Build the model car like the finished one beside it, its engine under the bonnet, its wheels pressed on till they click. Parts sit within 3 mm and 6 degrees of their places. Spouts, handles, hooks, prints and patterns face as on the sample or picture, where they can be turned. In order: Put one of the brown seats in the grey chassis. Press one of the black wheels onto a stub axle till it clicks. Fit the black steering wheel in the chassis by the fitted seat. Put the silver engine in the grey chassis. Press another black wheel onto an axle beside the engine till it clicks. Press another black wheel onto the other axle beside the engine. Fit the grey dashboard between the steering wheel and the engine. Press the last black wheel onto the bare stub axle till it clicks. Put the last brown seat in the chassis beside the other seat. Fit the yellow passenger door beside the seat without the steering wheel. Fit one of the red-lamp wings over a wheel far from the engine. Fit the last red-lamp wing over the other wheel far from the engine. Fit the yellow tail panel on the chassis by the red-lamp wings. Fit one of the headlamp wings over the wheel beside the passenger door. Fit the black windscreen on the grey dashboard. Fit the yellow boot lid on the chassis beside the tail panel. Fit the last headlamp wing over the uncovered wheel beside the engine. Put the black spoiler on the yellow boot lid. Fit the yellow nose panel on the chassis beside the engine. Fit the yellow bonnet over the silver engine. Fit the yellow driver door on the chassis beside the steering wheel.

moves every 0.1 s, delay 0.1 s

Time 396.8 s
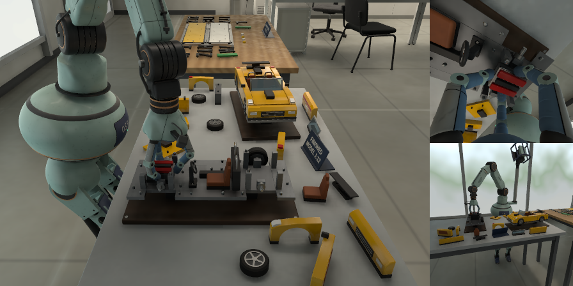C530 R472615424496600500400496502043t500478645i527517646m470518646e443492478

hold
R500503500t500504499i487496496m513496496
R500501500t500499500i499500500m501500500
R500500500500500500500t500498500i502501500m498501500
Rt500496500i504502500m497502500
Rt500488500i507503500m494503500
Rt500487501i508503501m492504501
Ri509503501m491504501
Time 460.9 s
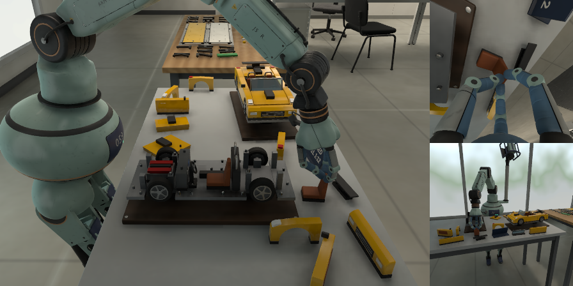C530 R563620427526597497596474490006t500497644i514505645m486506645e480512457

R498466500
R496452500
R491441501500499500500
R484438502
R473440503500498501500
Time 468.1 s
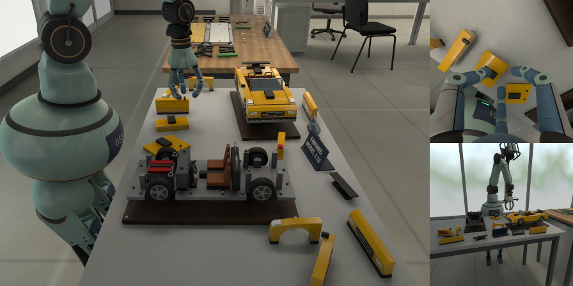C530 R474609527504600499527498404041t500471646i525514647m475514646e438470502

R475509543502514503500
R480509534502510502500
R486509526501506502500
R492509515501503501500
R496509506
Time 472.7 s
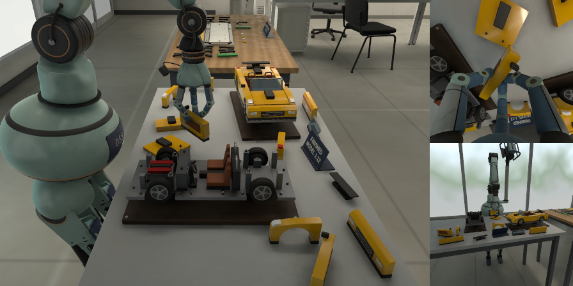C530 R486606476500600495573503568014t500476647i507508643m491508643e441470485

R516494454497459503500
R516495456498463502500
R514496460499470502500t500523488i500484495m498486497
R512498464498477502500
R511500470498483501500
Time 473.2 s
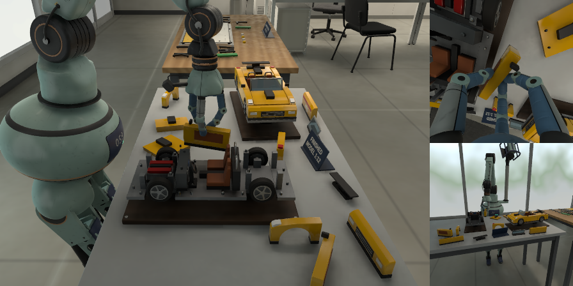C530 R494604453500600493515507599014t500476647i507508643m491508643e444472477

R508501478499489501500
R504503486499494500500
R502505493
R500504498
R500501500500500500500
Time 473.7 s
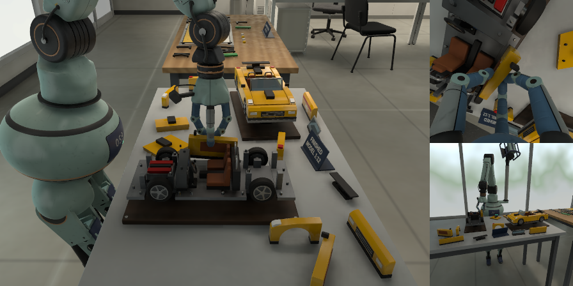C530 R497606444500600491500509600014t500476647i507508643m491508643e448475472

hold
hold
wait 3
R498500499500498496500
R496501498501497493500
R496501498
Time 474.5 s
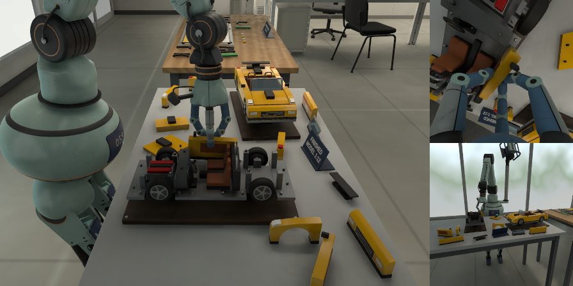C530 R497606443504600492498508600015t500476647i507508643m491508643e447474472

R499502498
R501504499
R500505500
R499506500
R500508500
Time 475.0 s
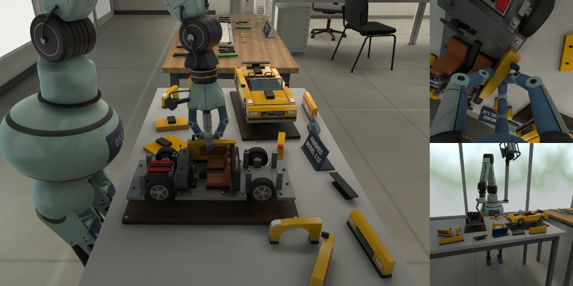C530 R496608443507599492498508600015t500476647i507508643m491508643e447474471

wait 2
R500502500t500518492i498491497m501493498
R500500500t500506498i500496499m500497499
Rt500499500i501500500m499500500
R500500500t500496500i503501500m497501500
Rt500496499i504502500m495502500
hold
Rt500499500
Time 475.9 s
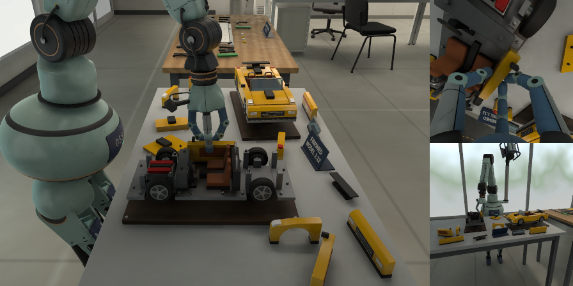C530 R496609443507599492498508600020t500473647i509509643m489509643e448475470

R500499500t500502500
R500493499i506502502m495502502
R500486498t500502500i509502502m493502502
R500484501i509502502m493502502
R499486508m496502502
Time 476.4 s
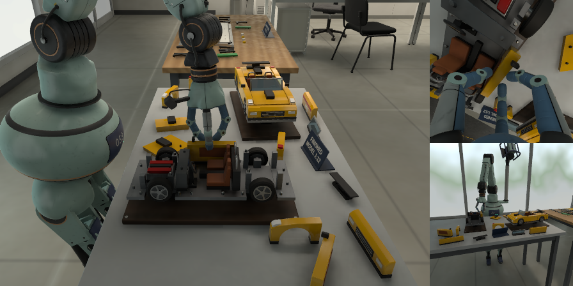C530 R496606442507599492498508600027t500473646i515512645m483511644e446474471

R499490524i504501501m497501501
R497495541t500497500i505502501m495502501
R496500555
R496503563501501501500
R496505566502501501500
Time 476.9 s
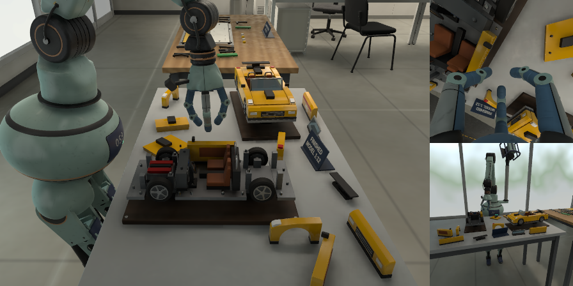C530 R495601459507599492498508600039t500472646i523514646m477513646e440470479

R495506567
R495506566502500501500
R495506567
R496506569503501501500
R496507569
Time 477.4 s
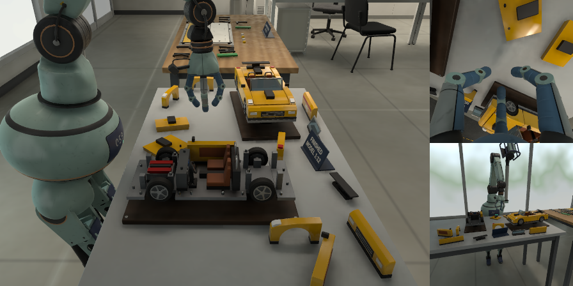C530 R492604495505600493499507600041t500471646i524514646m475514646e441470491

R496507568
R496506567503500501500
R495506567503501502500
R495507567
R496507569502501501500
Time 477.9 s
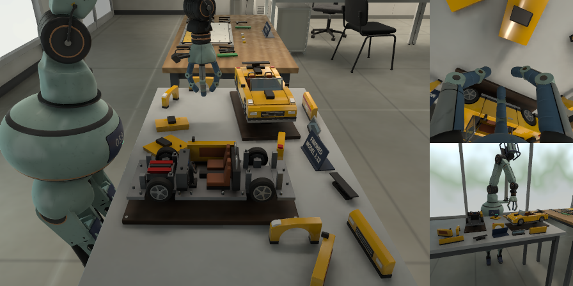C530 R490607531503600496500504600041t500471646i524514646m475514646e445474506

R496507568503500501500
R496507568503500501500
R496506567502501501500
R496506567502501501500
R496507566502500501500
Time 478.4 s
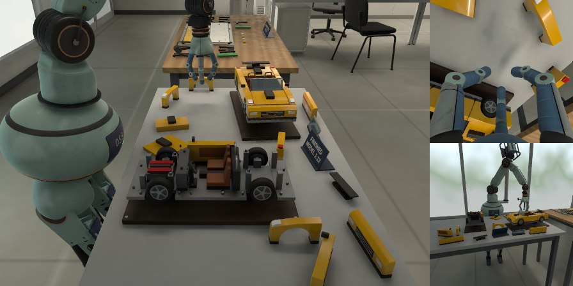C530 R487611568502600498501502600041t500471646i524514646m475514646e448483526

R496508563502500501500
R496508558
R497508546
R498509534
R500509520
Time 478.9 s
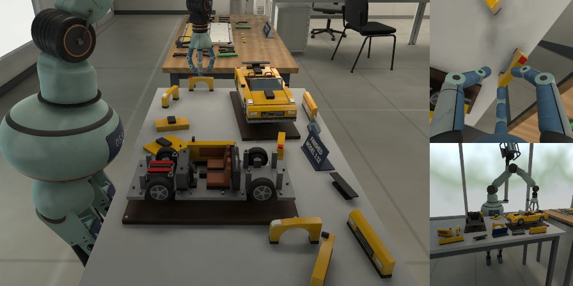C530 R484614600500600499501501600041t500471646i524514646m475514646e449496543

R500508509
R500505503
R500501501501500500500
hold
hold
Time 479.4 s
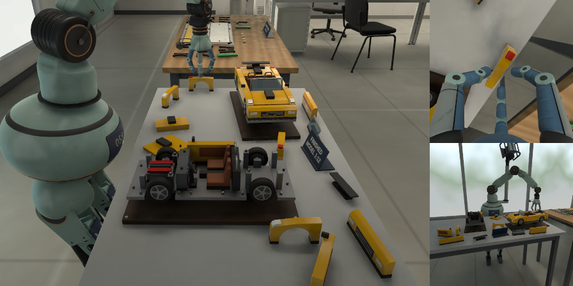C530 R484618605500600500501500600041t500471646i524514646m475514646e449500547

R500507499
R500514499t500505500i496497500m505498500
R500515500500501500500t500502500i499499500m502499500
R500512500t500506498i493496497m508496497
R500506500t500504500i496498500m504498500
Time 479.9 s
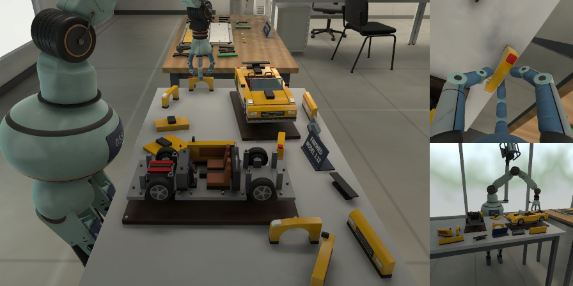C530 R484622605500600500502500600036t500474646i523513646m478513646e450503548

hold
Rm501499502
Rt500497501i497498501m503498501
Rm499500500
Ri496497500
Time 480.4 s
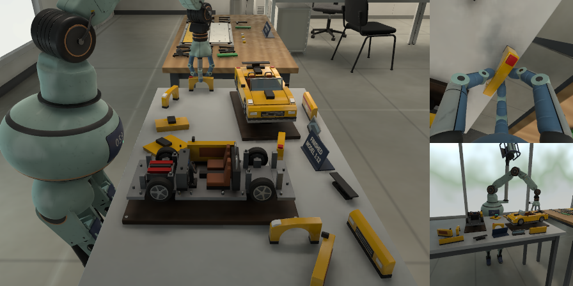C530 R484624605500600500502500600029t500477646i519511647m482511647e451503549

Rt500499500i495497500
Ri495497500
Ri495497500
Ri495497499
Rt500505498i495496497m505497498
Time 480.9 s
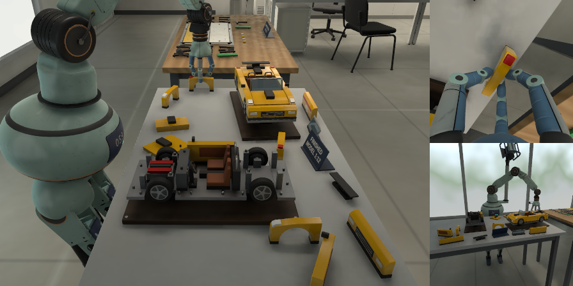C530 R484624605500600500502500600027t500474647i513508647m480511646e451503549

Rt500512495i488492492m513492494
Rt500518492i482489487m520488489
R500499500t500518492i482488487m517490490
R500492500t500518492i486486489m510493494
R500484500i491486492m507493496
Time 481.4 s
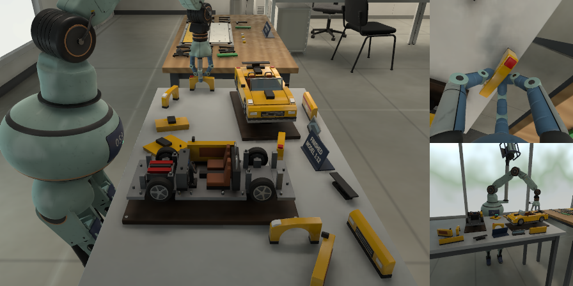C530 R484624605500600500502500600013t500476646i504508643m491507642e451503549

R500473499i492485492
R500466498t500518492i492484491m507492495
R501465497500501501500
R501467494500504501500i493483491m506492495
R503460489500508500500
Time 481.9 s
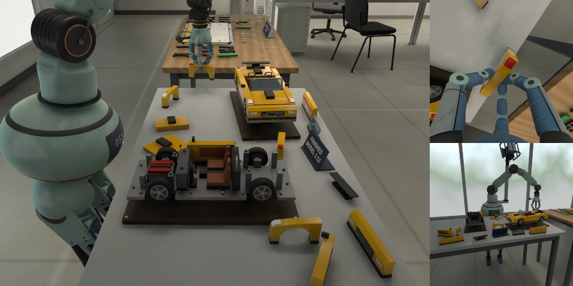C530 R484609604500600501503499600012t500477646i504507644m492507642e448496544

R504452481500512500500
R506452469500516500500t500517492i494482491m505492495
R509456457500519500500
R511469447500522500500
R512482440500524501500t500518492i495481492m504492496
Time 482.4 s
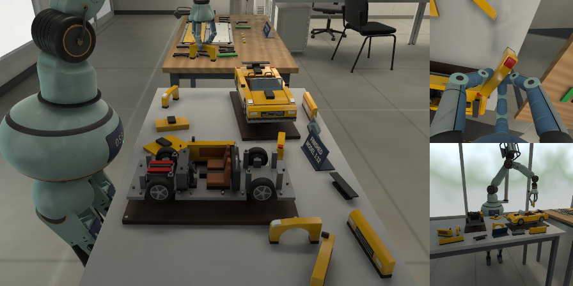C530 R487586591500600502527498596012t500476646i505507644m492506642e442481528

R512492437500525501500
R513498436500526501500
R513500434500528501500
R513500434500530500500t500519492i495481492m503492497
R513500434500531500500
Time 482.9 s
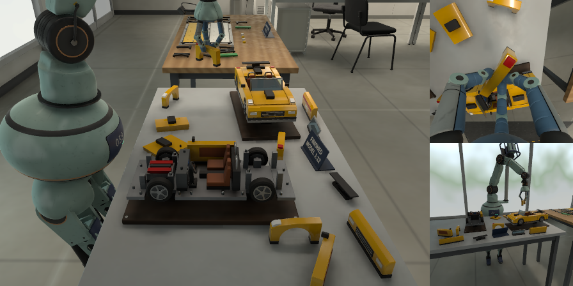C530 R494581557500600503569498573012t500476646i505506644m492506642e438471508

R513500436500531501500
R513500436500532501500
R513500436500532501500
R513500435500533501500t500520491i496482492m502492497
R513500435500533502500
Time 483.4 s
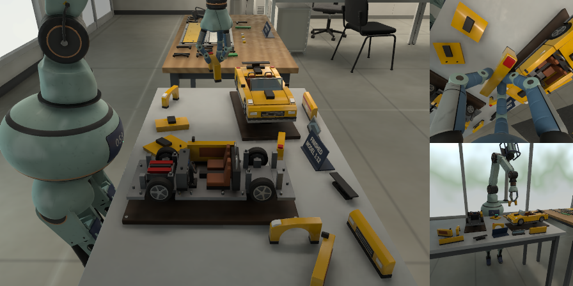C530 R501581522500600505598498521012t500475646i505506644m491506642e434467495

R514500436500533502500
R514500435499533502500
R514500434499533502500
R513501434500533502500m501491497
R513501435500532501500
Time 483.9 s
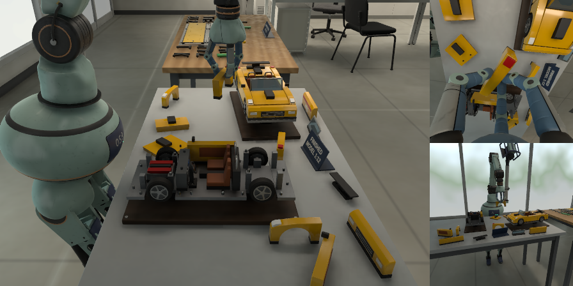C530 R508581486500600506592503460012t500475646i505506644m491506642e437468486

R514500436499530501500
R514500434499529502500
R514501434500528502500
R514501434500528502500
R514501435500526502500t500520490i496483493m500490497
